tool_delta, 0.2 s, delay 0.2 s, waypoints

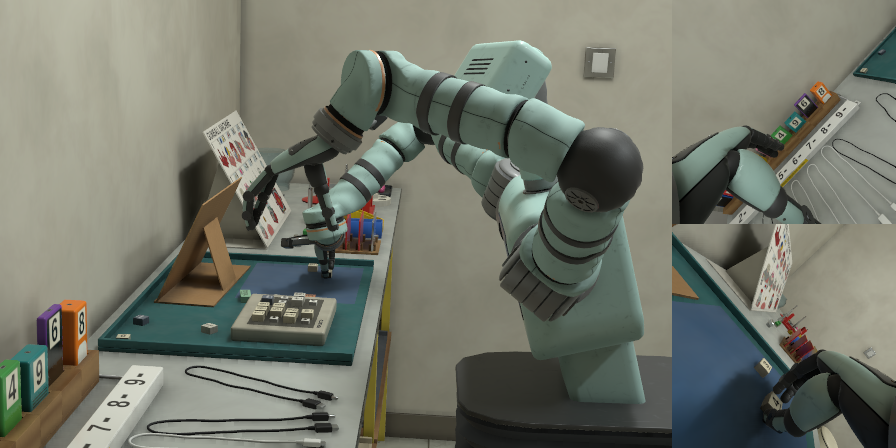R -3 590 2232, 6 94 34, 7 -34 94, 18, tips 12 23 104, 18 54 106, 3 53 105. L -45 299 1354, 0 100 0, 100 0 -8, 81, tips 13 10 103, 18 -89 104, 3 -90 105. Base. Camera 616, 1 22 98, 100 -3 0

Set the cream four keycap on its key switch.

R500500501500501499483t500504499i500495499m500499500 L499501500 B500500500
